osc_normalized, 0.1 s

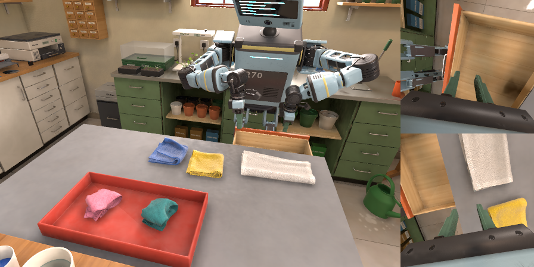R 528 -84 952, 5 16 -99, 100 0 5, 44. L 315 147 853, -24 0 -97, 97 1 -24, 34. Base. Camera 1545 -48 1476, -84 -18 -50, -22 97 2

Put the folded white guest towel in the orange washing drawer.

[0.006, 0.031, -0.027, -0.006, -0.002, 0.002, 0.21, 0.124, 0.046, 0.031, -0.001, -0.033, 0.001, 0.38, 0.000, 0.000, 0.000]
